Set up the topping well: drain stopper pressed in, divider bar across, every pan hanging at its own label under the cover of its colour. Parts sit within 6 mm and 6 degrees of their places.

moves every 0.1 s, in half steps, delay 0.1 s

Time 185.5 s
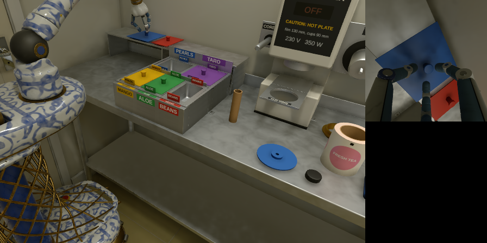C534 R451592611519594528598483490041t500472647i525514647m474515647e404525520

R509520509t500505500i495497500
R505512503500500500500t500505500i495497500m505497500
R502502501t500505500i495497500m505497500
Rt500505500i495497500m505497500
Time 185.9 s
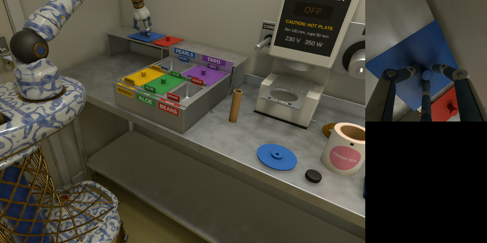C534 R453597612519594529598483490029t500478647i519511647m480512647e405529522

Rt500505500i495497500m505497500
Rt500505500i499499500m505497500
Rt500505500m505497500
Rt500500499m505497499
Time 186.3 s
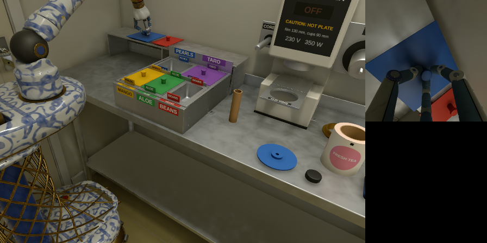C534 R452596613519594529598483490019t500483647i516509647m485509647e405529522

Rt500505498i492495497m506496497
Rt500514493i480488489m517489489
Rt500521489i474485483m523486484
Ri476486484
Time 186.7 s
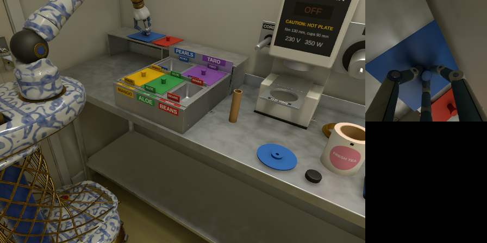C534 R452596613519594529598483490015t500485647i515508647m487507647e405529522

Ri476486484m523487484
Ri476485483
Rt500520489i475485483m524486483
R499496497i475484482
R498480495t500521488i474484481m525485482
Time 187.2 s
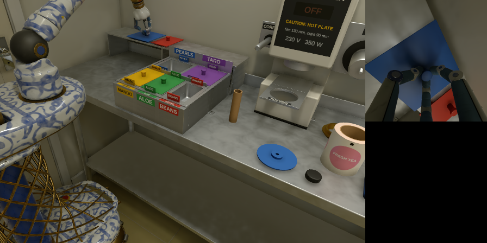C534 R452596613519594529598483490014t500485646i514509647m488508646e405529522

R495460488m525485481
R490442472t500522487i473483480m526485480
R486436452499502502500t500523486i472482478m527484479
R504450432499504502500t500525484i469481475m529482476e498434443
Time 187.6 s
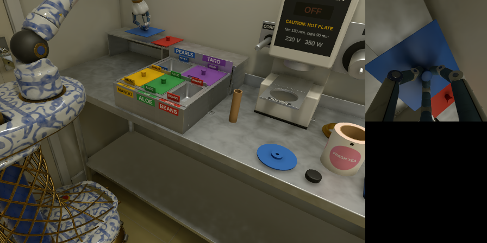C534 R451587608519594529598483490014t500486646i514508646m488508646e404524519

R524472418499506502500
R540486410500508504500t500525485
R542490405499508506500
R545494404500506504500
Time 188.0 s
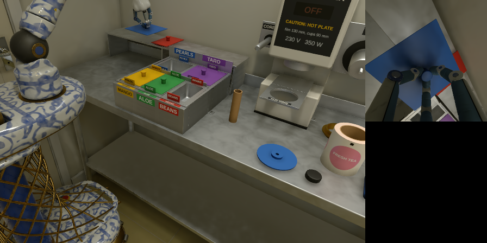C534 R456582590518594528598485485014t500486646i514509646m488508646e404510505

R548496403500506504500
R551498405
R552502408497502501500
R552506408
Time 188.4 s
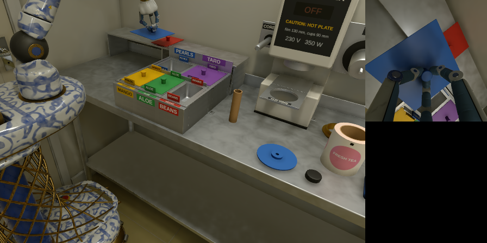C534 R467581570517594528598488482014t500486646i514509646m488508646e405503493

R554510409497500501500
R556512409496496500500
R557516412496494500500
R557518412496492498500
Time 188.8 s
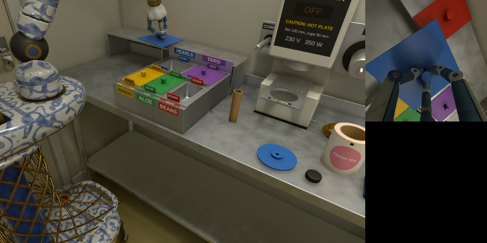C534 R479584550517595526598487484014t500486646i514509646m488508646e408500484

R556520414496492498500
R551526423495494497500
R544532437496494498500
R527536460i470480475
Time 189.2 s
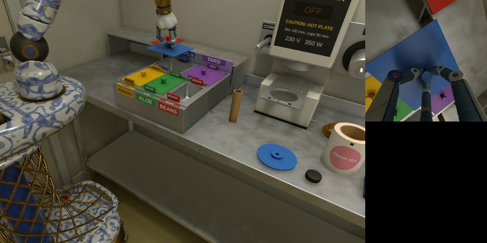C534 R490589533517596525598486489014t500486646i514509646m488508646e413501478

R512534481
R502520496498500499500
hold
hold
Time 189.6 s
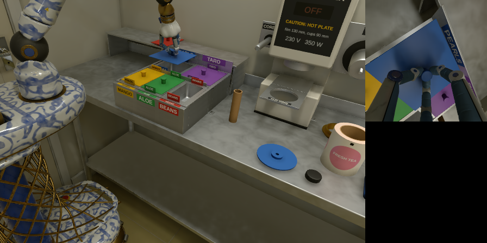C534 R492595529516596524598485491014t500486646i514508646m488508646e417503477

R500502500502502496500
R501508503505502494500
R501510503508502493500
R502512501510502494500
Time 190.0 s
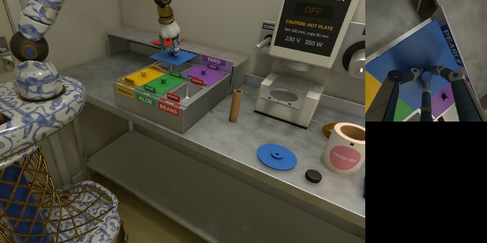C534 R493596529519594526598483489014t500486646i514508646m488508646e416503477

R500512500510502494500
R499510502508502493500
R500514500
R500520500
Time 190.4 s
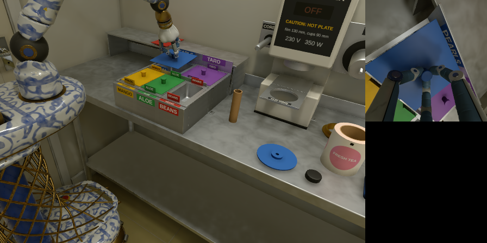C534 R493599530524592532597479487014t500486646i514508646m488508646e416502475

R499520497
R496516495
R496516495497500501500
R500516500494500504500
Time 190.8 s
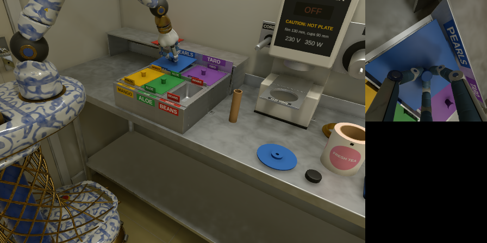C534 R493603529524592532597479487014t500486646i514508646m488508646e417503475

R504518505492500507500
R504518505489500508500
R502514505490500506500
R501510503
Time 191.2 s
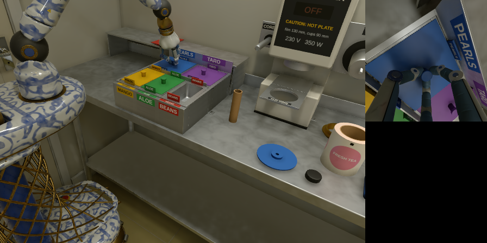C534 R493607530520595526598483488014t500486646i514508646m488508646e420505479

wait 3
R500504500t500519490i477484483m523486484
Rt500507497i491494496m508495496
Rt500499500i500500501m499500500
Rt500499500i501500500m499500500
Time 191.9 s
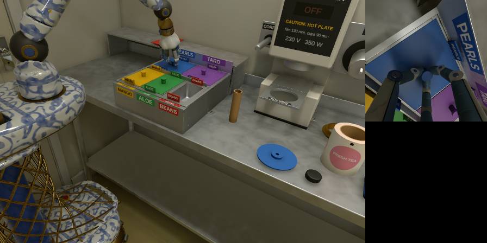C534 R493608530520595524598483488015t500485646i515509647m488508646e420506480

Rt500498500i501501500m499501500
R500500500t500498500i501501499m498501500
R499482497t500494500i504502499m494503500
R496462500t500487500i510505499m488506500
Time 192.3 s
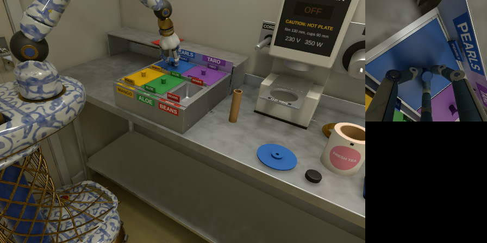C534 R493608530519595524598483488020t500483646i517510647m485509646e420506480

R490448515t500484500i512507500m486507500
R487444538t500488500i509505500
R483454568502498501500t500495500m495503500
R481464589
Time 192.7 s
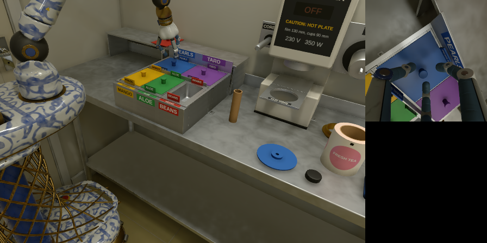C534 R491597535520595525598483488049t500467646i527516646m472516647e416504480

R480470600
R479470602503498499500
R477470601
R477470601503498499500
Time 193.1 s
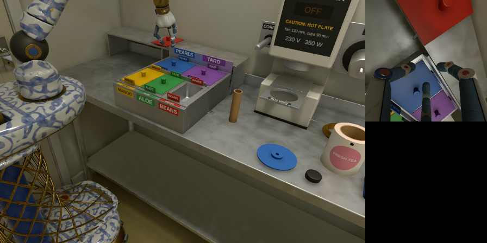C534 R487590557519595526598483489050t500467646i528517646m472517647e415506489

R479470602503498499500
R480472600503498499500
R484482593503498499500
R488496579
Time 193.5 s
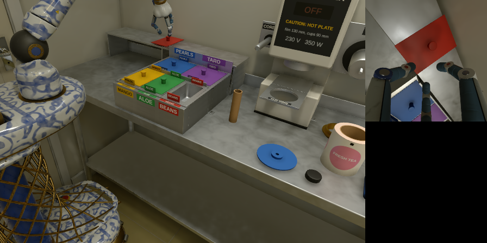C534 R482584578519594527598483490050t500467646i528517646m472517647e415513500

R498512553
R503522529
R503518511
hold
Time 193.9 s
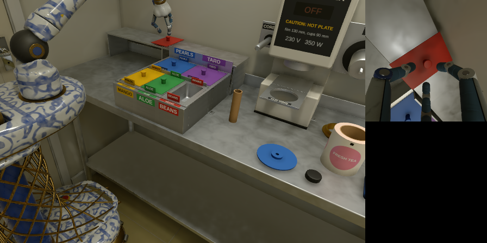C534 R482587588519594528598483490050t500467646i528517646m472517647e417522509

hold
hold
R503510504t500502500i498499500m502498500
R505522507503500499500t500504500i496498500m504497500
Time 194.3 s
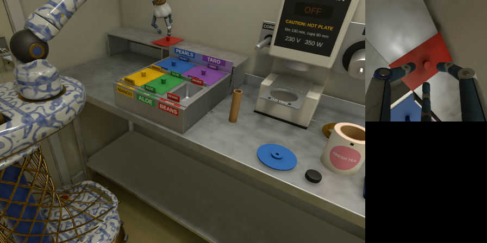C534 R482587589519594528598483490050t500467646i528517646m472517647e417522509

R508532511
R508536511t500504500i496498500m504498500
R508530511t500504500i496497500m504498500
R505522507t500504500m504498500
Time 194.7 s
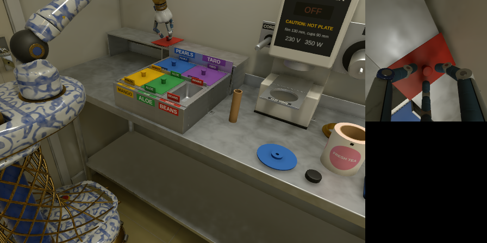C534 R483594591519594529598483490040t500472646i524514646m476514647e418526511

R504512502t500504500i496497500m504498500
Rt500504500i496498500m504498500
Rt500504500i496498500m504498500
Rt500504500i496498500m504497500
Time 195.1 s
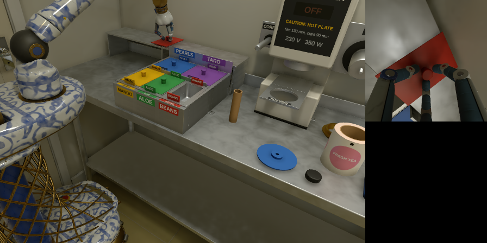C534 R484597591519594529598483490030t500477646i520511646m480511647e419528512

Rt500504500i496498500m504497500
Rt500504500i496498500m504497500
Rt500504500i496497500m504498500
R500498500500502500500t500504500i496497500m505498500
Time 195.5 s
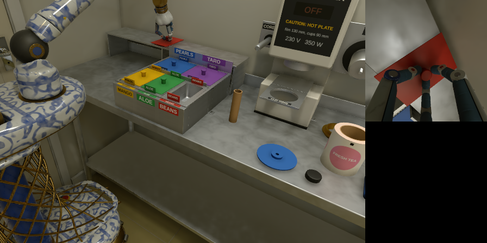C534 R484597591519594529598483490020t500482646i516509647m485508647e419528512

Rt500499500i500499500m505498500
R500500500t500504498i493496497m506496497
Rt500514493i481489488m518489488
Rt500520490i475487484m522487484
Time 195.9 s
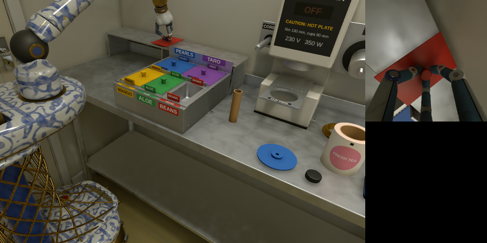C534 R484597591520594529598483489017t500482646i515508647m487507647e419528512

hold
Ri477487485
R500496500t500517491i478487485
R500480500
R498460499
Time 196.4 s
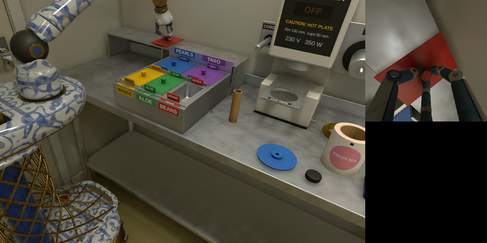C534 R484596591520594529598483489014t500484646i514508646m488507646e419528512

R496442495
R492432489
R485442468t500518490i477486484m522487484
R481462445503504504500t500521488i474484481m525485481e484436449
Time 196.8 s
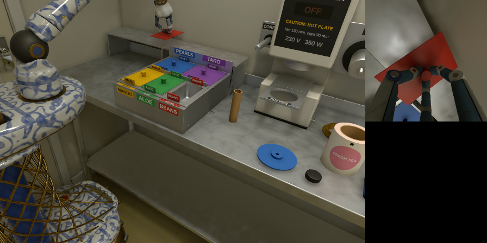C534 R483585591520594529598483489014t500484646i514508646m488507646e418525510

R496486426505510507500t500523486i471483478m527484478
R518504413504514509500t500524485i470482476m528483476
R527512404504514506500
R524512397504512505500m528483477
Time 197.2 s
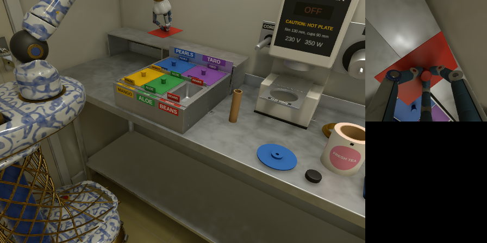C534 R482581576518593531598487483014t500484645i513508646m488507646e415512498

R520510396504508502500t500521488i473483480m525484480
R522508397503508499500t500523486i470482477m528483477
R522508397503506499500
R522508397502504501500
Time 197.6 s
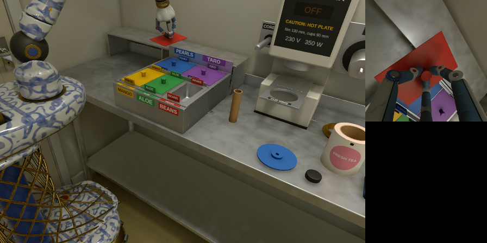C534 R487584554520593532596488475014t500485645i513508646m488507646e413504485

R522510397
R524510397500502500500
R522510397499500502500t500521488i473483480m525484480
R523510395499498502500t500516492i479486486m520487486
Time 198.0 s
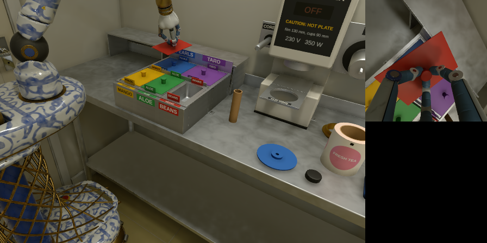C534 R492586531520592533596489473014t500485645i513508646m489507646e412500475

R524510397497496501500t500519490i476484483m523485483
R524508397497494501500t500521488i473483480m525484480
R524508397495490502500t500524486i470482477m528483477
R525510396495490502500
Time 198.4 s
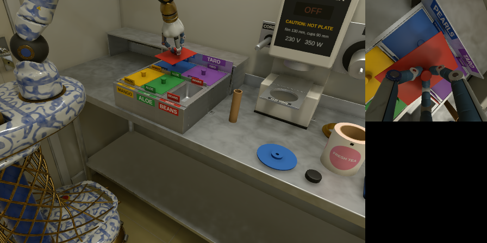C534 R497588509519593533596489476014t500484646i514508646m488506646e414499466

R525510398495490502500
R525510398496490500500
R524506397494490499500
R522500401492492498500
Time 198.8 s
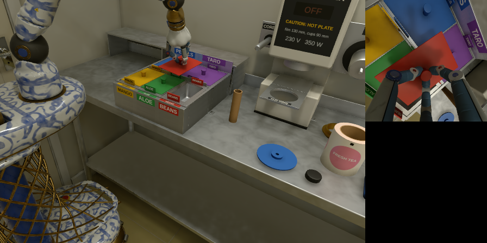C534 R502591487515594531598489484014t500484646i513508646m488506646e418501459

R518500413490494497500
R513504430489496495500
R506518458
R503526481496500498500
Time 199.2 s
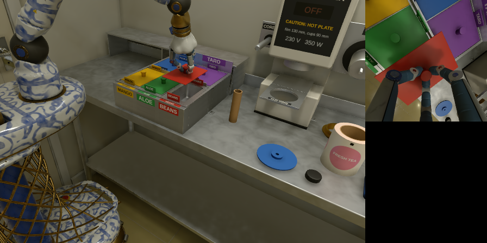C534 R506591468516595526599486490014t500484646i513508646m488507646e420502454

R503520495
hold
hold
hold
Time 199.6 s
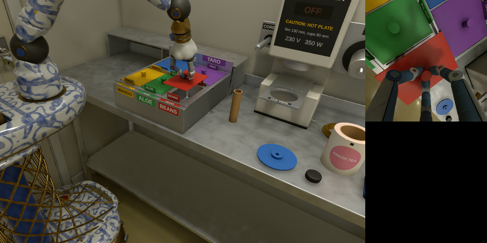C534 R507595465516596525598486490014t500484646i513508646m488506646e422503453

R500506500505500496500
R498512499508500493500
R498514499512502490500
R499514502514502491500
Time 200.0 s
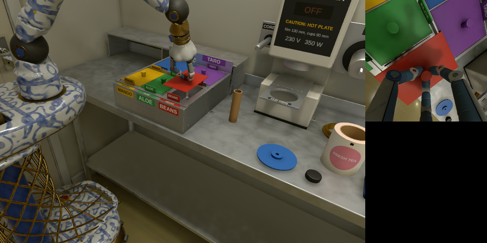C534 R507597465519594527598483490014t500484646i513508646m488506646e421503452

R498518499
R499522497
R497520496
R496516495
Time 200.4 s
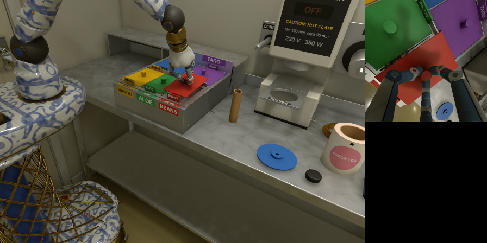C534 R506601465523592533597480488014t500484646i513508646m488506646e421503450

R497516496497500501500t501524485i471481477m527482477
R500518500494500504500
R504518505490500506500
R504516506489500508500
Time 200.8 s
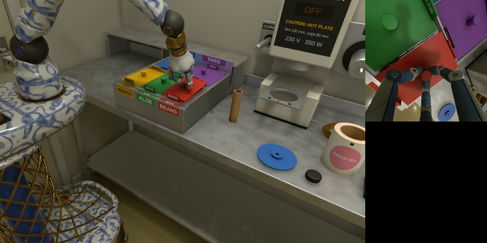C534 R506604465522593531597481488014t500484645i513508646m488506646e423504450

R502514505492500507500
R499512502
R500506500497500501500
hold
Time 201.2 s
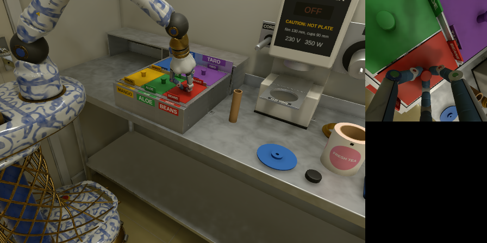C534 R506608465517595525598485489014t500484645i513508646m488506646e426506453

hold
Rt500518490i477485484m521486484
R500502500t500506497i492494496m508495496
Rt500499500i501500500m499500500
Rt500499500i501501500m499501500
Rt500499500i501501500m499501500
R500500500t500498500i501501500m498501500
R498480499t500494500i505503500m493503500
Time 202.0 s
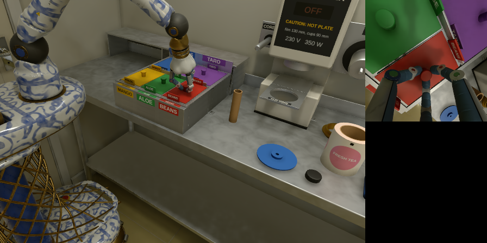C534 R506608465518595525598485489018t500482646i516509646m487508646e426507453

R496458495t500486500i511506500m486508500
R492436489t500481500i514508500m483510500
R488424480t500481500i516509500m483510500
R482416473t500485500i515509500m485509500
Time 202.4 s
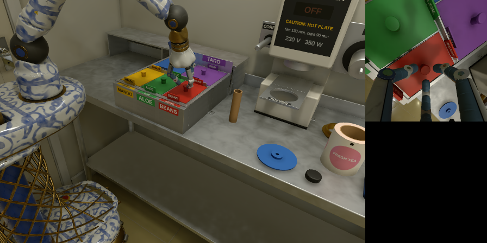C534 R506600464518595525598484489041t500470646i524514647m476514646e422504453

R478416468
R482434475500500500500
R489456483
R496478491
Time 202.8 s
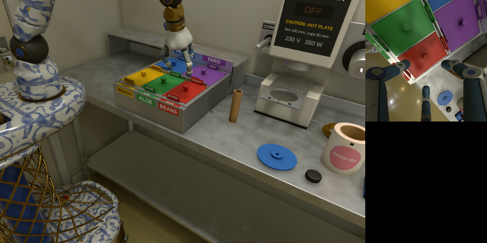C534 R501583458518595525598484489073t500455646i538522647m462522646e413498452

hold
hold
R500500500
hold
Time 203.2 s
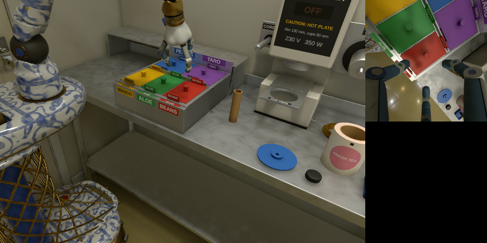C534 R501581457518595525598484489074t500455646i539522647m461522646e412498452

hold
hold
hold
hold
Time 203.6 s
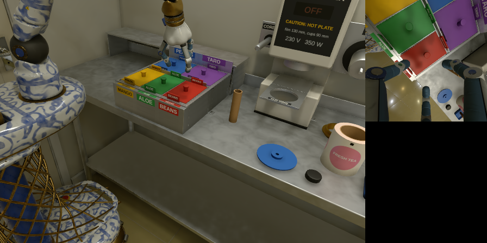C534 R501581457518595525598484489074t500455646i539522647m461522646e412498452

hold
hold
hold
hold
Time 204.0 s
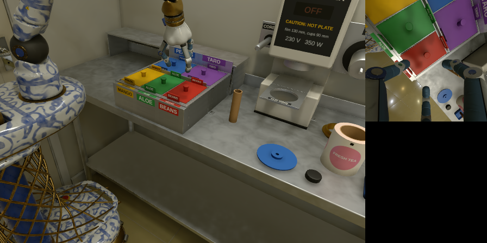C534 R501581457518595525598484489074t500455646i539522647m461522646e412498452

done
